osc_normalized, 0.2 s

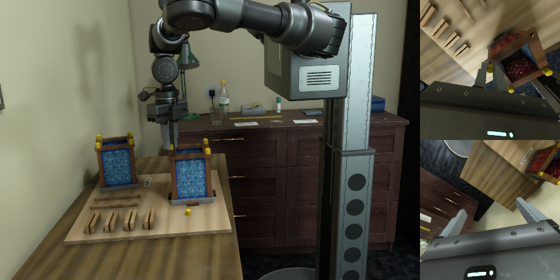R 466 -204 396, 0 0 -100, 71 71 0, 110. L 477 213 197, 0 0 -100, -76 -65 0, 15. Base. Camera 414 1244 488, -5 -96 -27, -100 6 -5

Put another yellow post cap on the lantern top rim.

[0.000, 0.000, 0.000, 0.000, 0.000, 0.000, -1.00, 0.000, -0.001, -0.043, 0.014, 0.003, 0.001, 0.82, 0.000, 0.000, 0.000]
